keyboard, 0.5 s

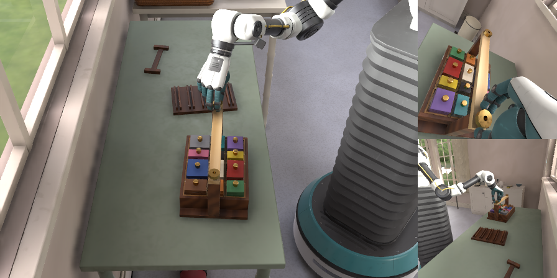R 26 847 1017, 0 100 1, -36 1 -93, 30, tips 15 24 125, 24 69 125, 6 69 126, -10 41 63, -22 40 57. Base. Camera 1030, 0 70 71, 100 0 0

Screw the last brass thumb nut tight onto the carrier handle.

> a1 f1 s1 q48 x2 thumb 0 3 0 index 0 -3 0 middle 0 -3 0 ring 0 -1 2 little 1 0 1
